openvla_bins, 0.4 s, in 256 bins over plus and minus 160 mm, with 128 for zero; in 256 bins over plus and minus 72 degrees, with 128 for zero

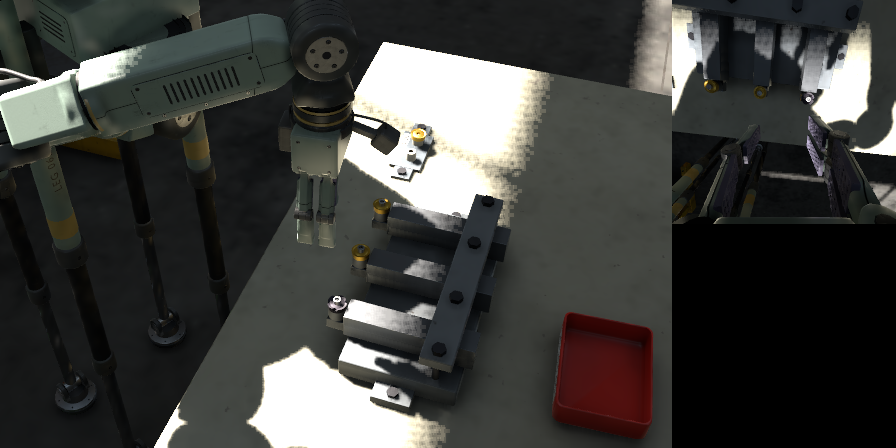R -15 -14 1042, 0 71 70, -22 68 -70, 60. Base. Camera 895, 0 -72 -70

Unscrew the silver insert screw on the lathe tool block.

133 149 118 128 175 174 127 128 128 128
